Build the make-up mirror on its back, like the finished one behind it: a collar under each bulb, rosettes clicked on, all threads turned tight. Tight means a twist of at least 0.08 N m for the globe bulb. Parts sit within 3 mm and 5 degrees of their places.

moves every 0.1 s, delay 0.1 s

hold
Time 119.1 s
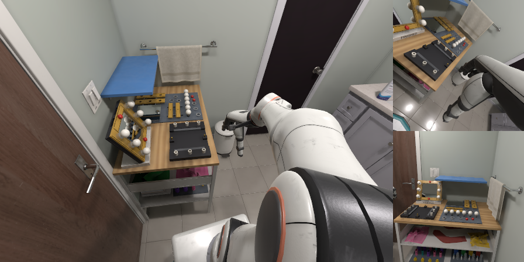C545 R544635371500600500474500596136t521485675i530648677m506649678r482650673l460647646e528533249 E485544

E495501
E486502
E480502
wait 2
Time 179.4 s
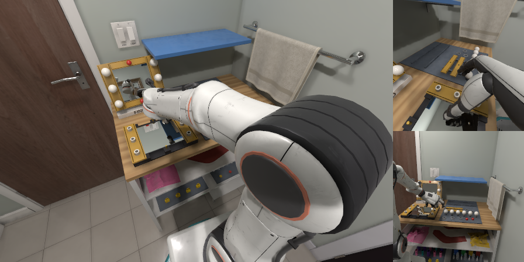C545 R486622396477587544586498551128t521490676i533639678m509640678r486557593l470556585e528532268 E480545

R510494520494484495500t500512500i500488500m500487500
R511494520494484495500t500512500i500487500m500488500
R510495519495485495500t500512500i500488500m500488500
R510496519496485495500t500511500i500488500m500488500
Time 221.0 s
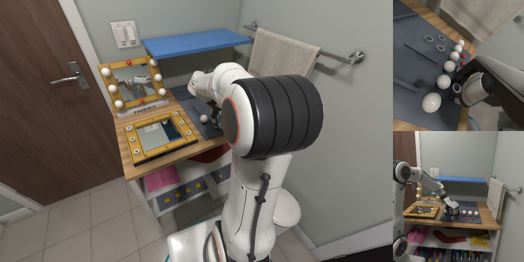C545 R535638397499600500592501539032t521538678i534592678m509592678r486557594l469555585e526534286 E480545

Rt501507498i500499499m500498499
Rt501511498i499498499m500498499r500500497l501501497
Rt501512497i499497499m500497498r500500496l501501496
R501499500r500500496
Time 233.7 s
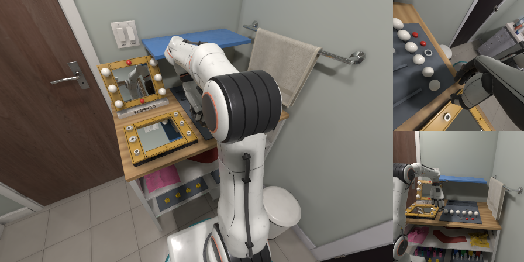C545 R509620387485598514572520434040t521536676i534597678m509597678r486557594l470555585e520539299 E480545

R521499504499519500500
R520500504498519500500
R520501504498518500500
R521501504499519500500
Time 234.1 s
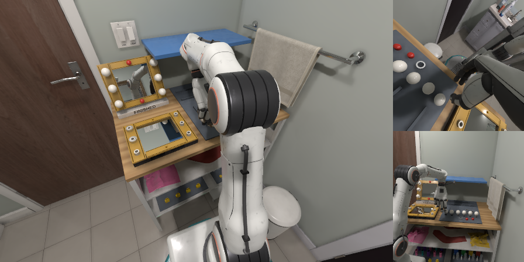C545 R518620390489598516550519416040t521536676i534597678m509597678r486557594l470555585e523541305 E480545

R520501504499519501500
R519501505499518501500
R519502506499518500500
R515501504499514500500
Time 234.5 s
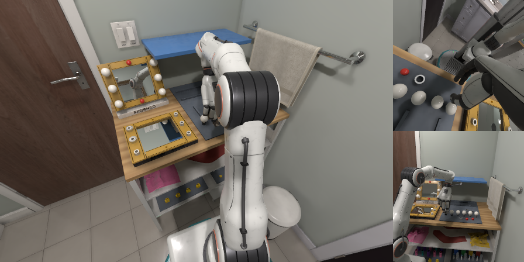C545 R526620392492598516527518405040t521536676i534597678m509597678r486557594l470555585e526543309 E480545

hold
R501499499500501500500
hold
hold
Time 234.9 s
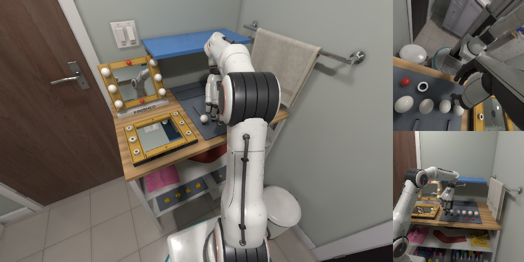C545 R530621393494599516514516402040t521536676i534597678m509597678r486557594l470555585e528544312 E480545

R508501502499508500500
R516502505499516500500
R520503507498519501500
R518503506498519501500
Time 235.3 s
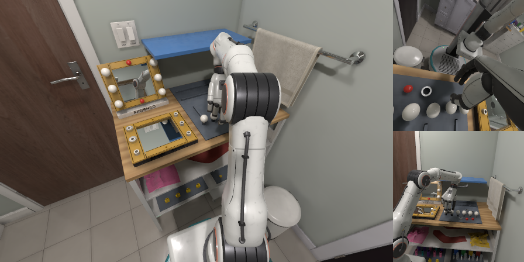C545 R535622395497599514495514401040t521536676i534597678m509597678r486557594l470555585e531547316 E480545

R518504507498519500500
R517504507498519500500
R516505507498519501500
R516505508498518501500
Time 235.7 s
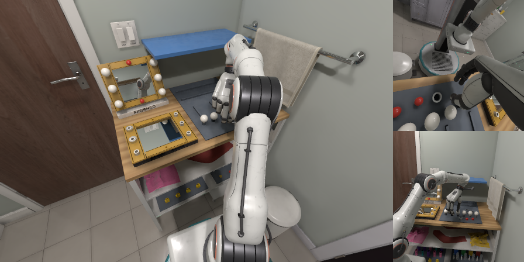C545 R542624398500599511470511405040t521536676i534597678m509597678r486557594l470555585e535551321 E480545

R515506509497518501500
R513507508497518501500
R511507508497517500500
R509506507497515500500
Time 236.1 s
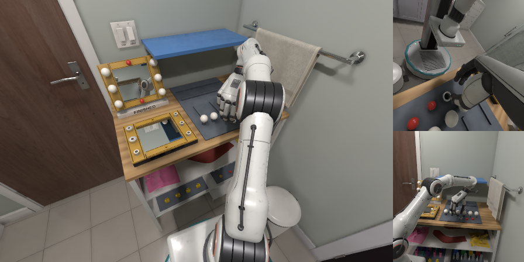C545 R548627402501600505442505419040t521536676i534597678m509597678r486557594l470555585e542558328 E480545

R506506506498512501500
R505504504498509501500
R503502502499505501500
R501501501500503500500
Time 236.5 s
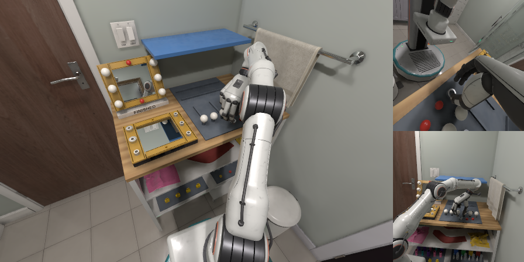C545 R551630404500600500431500428040t521536676i534597678m509597678r486557594l470555585e545562331 E480545

R500500500
R500499499500501500500
R500499499
hold
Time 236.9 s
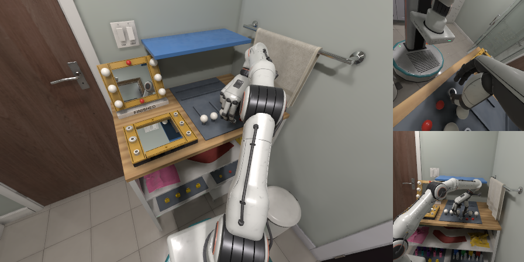C545 R551630404500600500429500429040t521536676i534597678m509597678r486557594l470555585e546563331 E480545

hold
R500499499
hold
hold
hold
R499499498
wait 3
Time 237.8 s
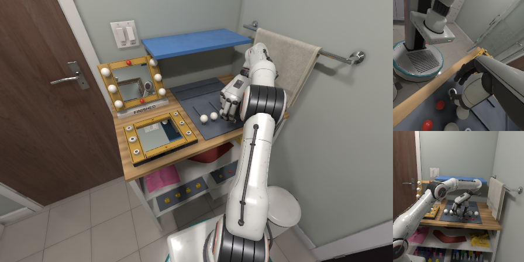C545 R551630404500600500429500429040t521536676i534597678m509597678r486557594l470555585e545562331 E480545

R500507502
R501515504
R501516503
R500511500
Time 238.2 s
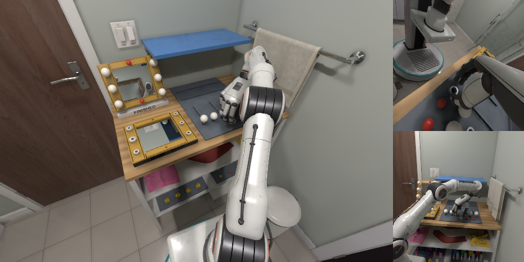C545 R551635405500600500429500429040t521536676i534597678m509597678r486557594l470555585e546565333 E480545

R500508499
R500507499
hold
R500500499
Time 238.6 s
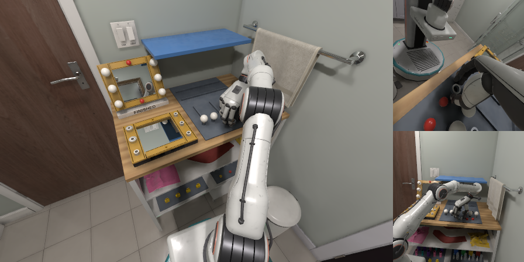C545 R551638406500600500429500429040t521536676i534597678m509597678r486557594l470555585e546565333 E480545

Rt500504500i500496500m500495500
Rt500509500i500491500
Ri500495500m500495500
Rt500504500i500496500m500495500
Rt500505500i500498500
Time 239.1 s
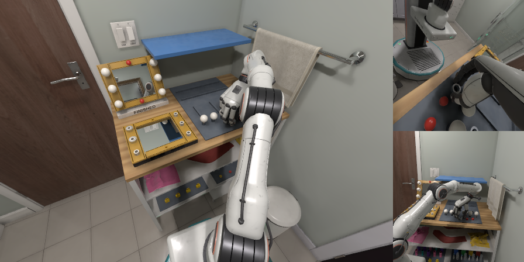C545 R551638406501600501429501429030t521540677i534591678m509592678r486557594l470555585e546565333 E480545

Rt501502499i499500500m500499499
Rt501506499i499499500m500499499r500500497l500501497
Rt501509497i499498499m500497498r500500496l501500496
Rt501508498r500500496l501501496
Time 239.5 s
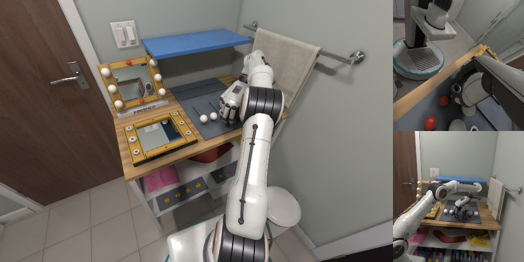C545 R551638406501600501429501429028t521541677i533590678m509591678r486557592l470556583e546565333 E480545

Rt501509498i500497499m499496499r500500496l501501496
Rr500500496l501501496
Rr500501496
Rt500507499r500501496l500501497
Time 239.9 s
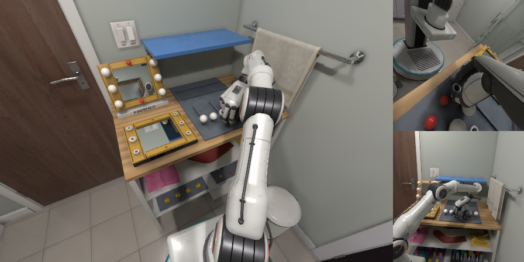C545 R551638406501600500429501429026t521542676i534590677m509590678r486557588l470557578e546565333 E480545

R499498498
R499494498501499500500r499501496l500501497
R500492497501498500500
R500492496501497501500t501508498i499496499r500501497l500501497
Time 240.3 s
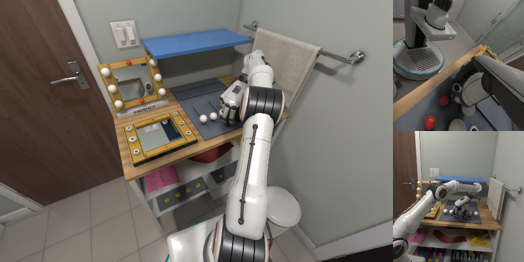C545 R551637405501600501430501429026t521543676i534590677m508590678r486558583l470558575e546564332 E480545

R499494495502494501500
R499493492503492501500r500502498l500501499
R498492490504489502500
R496491488505485502500
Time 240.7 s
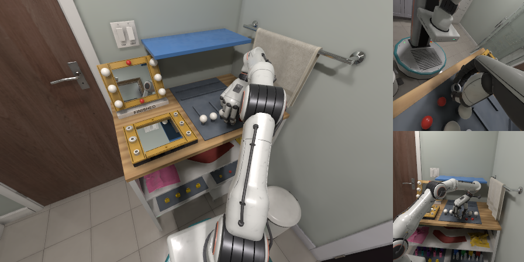C545 R551634403498600505438503422026t521543676i533590677m508590678r486560580l469559572e544559328 E480545

R494491487505483502500
R493491488505483503500
R493492489505482503500
R491493490505482503500
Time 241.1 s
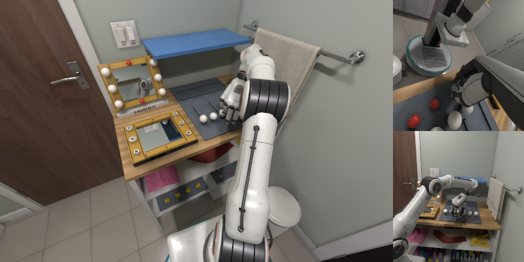C545 R548631399492599513459508409026t521543676i533590677m508590678r486560580l469559572e541552322 E480545

R490494490505482503500
R490494491505483502500
R490495492505482502500
R489495492504482503500
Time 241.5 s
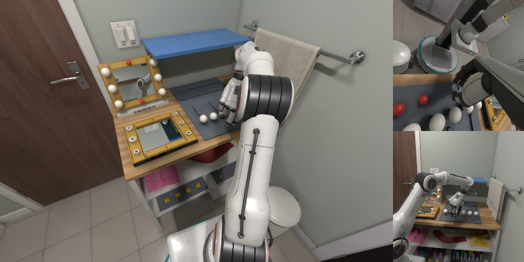C545 R544629396485597517482514403026t521543676i533590677m508590678r486560580l469559572e538548317 E480545

R488496493504482503500
R488496493504483503500
R488496494504482503500
R489496494504482503500t500507498r499501499
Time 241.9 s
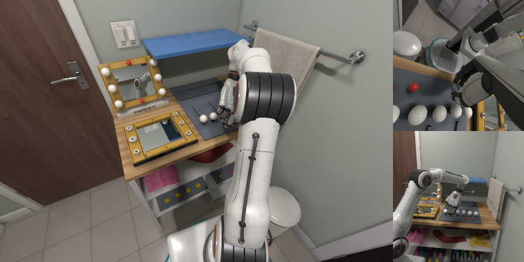C545 R538627393474595519511522403026t521543676i533590677m508590678r486560580l469559572e534544310 E480545

R488496494505482503500
R487496494505482502500
R487496495504483502500
R487497495504483503500
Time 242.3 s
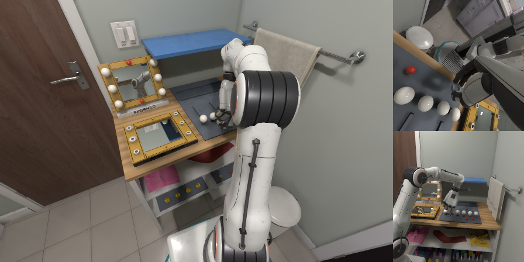C545 R532625391466592517536530412026t521543676i533589677m508590678r485561579l469559572e531540304 E480545

R487496495504482503500
R487497495504482503500
R487497495504482503500
R487497495504482503500
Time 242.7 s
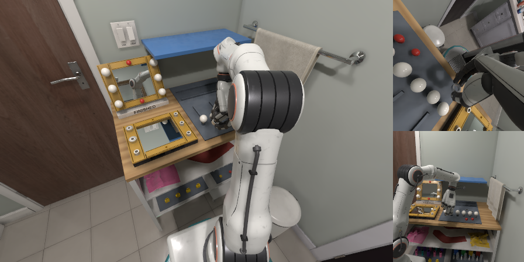C545 R525624389457590512557537427026t520543676i533589677m508590678r485561579l469559572e530538299 E480545

R487496496505482503500
R487496496505482502500
R486496496505482502500
R487497496504483503500
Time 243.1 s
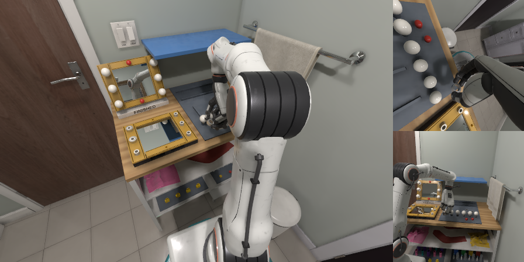C545 R519623387451587505574544448026t520543676i533589677m508590678r485561579l469559572e528536294 E480545

R487497495504483503500
R486496496505482503500
R486496496505482503500
R486497496504482502500
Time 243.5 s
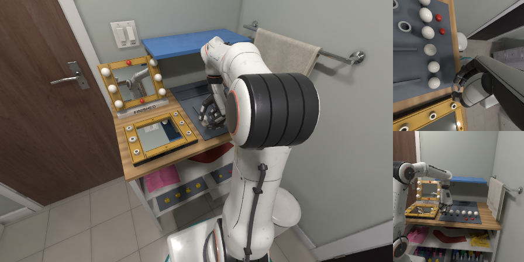C545 R513622385447585496582550473026t520543676i533589677m508590678r485561579l469559572e527535289 E480545

R486497495504483502500
R485497495504482503500
R485496496505482503500
R486496496505482503500
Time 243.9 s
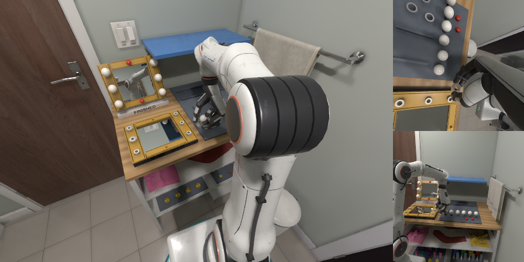C545 R506621383447584487584554500026t520543676i533589677m508590678r485561579l469559572e527534284 E480545

R485496495505482503500
R485496495505482502500
R485497495505483502500
R485497496505483503500
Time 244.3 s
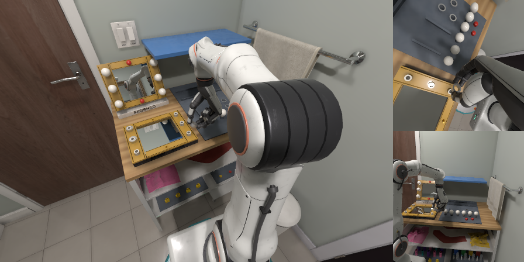C545 R500620381448583479580556524026t520543676i533589677m508590678r485561579l469559572e527533281 E480545

R485497495505482503500
R485497495505483503500
R484496494505483503500
R485497494505482502500
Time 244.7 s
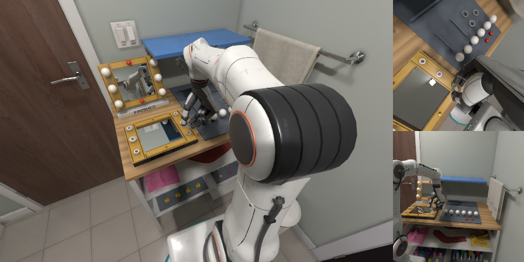C545 R493618378453583470566556551026t520543676i533589677m508590678r485561579l469559572e527532276 E480545

R488498496504486502500
R495498498
hold
hold
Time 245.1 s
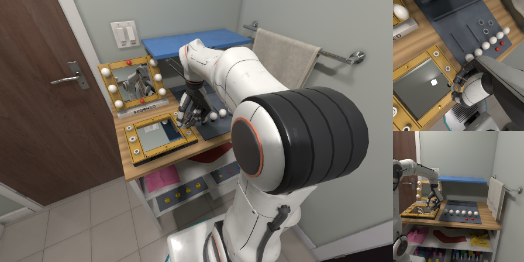C545 R489618377457584466555554563026t520543676i533589677m508590678r485561579l469559572e527532275 E480545

hold
hold
hold
R501500500
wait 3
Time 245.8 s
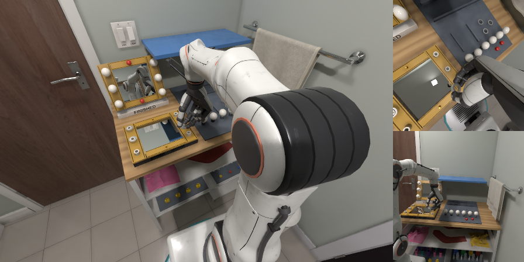C545 R489618377456583466556554563026t520543676i533589677m508590678r485561579l469559572e527532275 E480545

R493499497502492501500
R486498495504484502500
R484497493505482502500
R484497493505482502500i499495499m501495498
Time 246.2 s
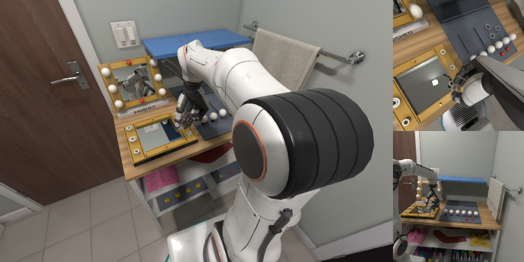C545 R485618375460584463544553573026t520543676i533589677m508590678r485561579l469560572e528532274 E480545

R483497493505482502500
R483498494505482503500
R484498493505483503500
R484498493506483503500
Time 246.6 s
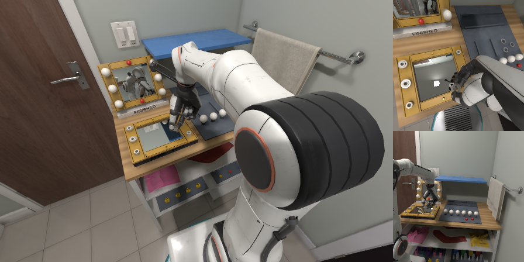C545 R477617372470586459517547586026t520542676i533589677m509590677r485561579l469559572e528532271 E480545

R484498493506483503500
R483498492506482502500
R483498492505482502500
R484498492505483503500
